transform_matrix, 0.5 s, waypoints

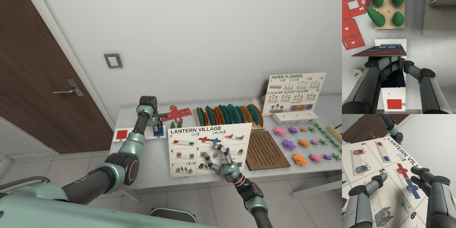R 425 -151 186, 62 74 25, 31 -52 79, 50, tips 0 -34 146, 12 33 147, -12 33 146. L 579 150 99, 3 -12 -99, -99 -14 -1, 0, tips 0 7 144, 12 -5 146, -12 -4 146. Base. Camera 130 9 795, 64 8 -77, 13 -99 0
right matrix: -0.721 0.310 0.620 0.425 0.415 -0.523 0.744 -0.151 0.555 0.794 0.248 0.186; gripper: 0.050; thumb: 0.000 -0.034 0.146; index: 0.012 0.033 0.147; middle: -0.012 0.033 0.146
left matrix: 0.140 -0.990 0.032 0.579 -0.982 -0.143 -0.120 0.150 0.124 -0.015 -0.992 0.099; gripper: 0.000; thumb: 0.000 0.007 0.144; index: 0.012 -0.005 0.146; middle: -0.012 -0.004 0.146
base: 0.000 0.000 0.000

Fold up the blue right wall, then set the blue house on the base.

right gripper: 0.051; index: 0.012 0.032 0.147; middle: -0.012 0.032 0.146
left matrix: 0.162 -0.987 -0.014 0.579 -0.979 -0.159 -0.125 0.151 0.121 0.034 -0.992 0.076; thumb: 0.000 -0.006 0.137; index: 0.012 0.010 0.138; middle: -0.012 0.003 0.143
